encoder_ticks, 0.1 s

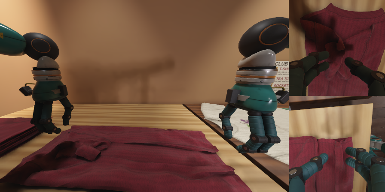R joints 89 72 -86 113 -87 74 60, 418 -241 116, -1 0 -100, -100 1 1, 33, tips 0 -25 146, 12 24 147, -12 24 147. L joints 82 68 -77 95 -88 80 45, 488 280 116, 0 0 -100, 100 0 0, 29, tips 0 24 145, 12 -23 146, -12 -22 146. Torso joints 481. Base. Head 0 14. Camera 202 0 287, 97 0 -24, 0 -100 0
3063,2867,1065,3337,1053,2889,2732,33,0,-25,146,12,24,147,-12,24,147,2984,2822,1177,3131,1052,2954,2555,29,0,24,145,12,-23,146,-12,-22,146,481,0,0,2048,2049,2207

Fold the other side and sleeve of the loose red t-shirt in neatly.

3063,2866,1065,3337,1053,2889,2732,33,0,-25,146,12,25,147,-12,25,147,2977,2824,1175,3142,1046,2947,2562,29,0,24,145,12,-23,146,-12,-23,146,481,0,0,2048,2049,2205
